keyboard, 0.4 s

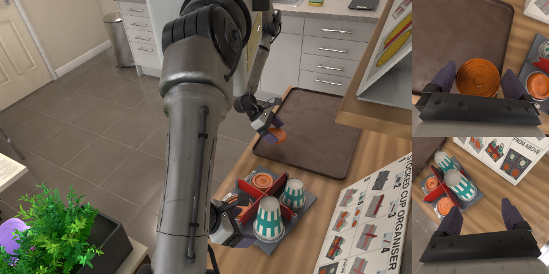R 12 686 432, 67 71 21, 30 0 -95, 78. L 189 801 919, 67 69 -28, -39 0 -92, 91. Base. Camera 896, -7 65 75, 99 11 0

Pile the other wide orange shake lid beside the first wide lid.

L> a48 r10 s81 e6 x4
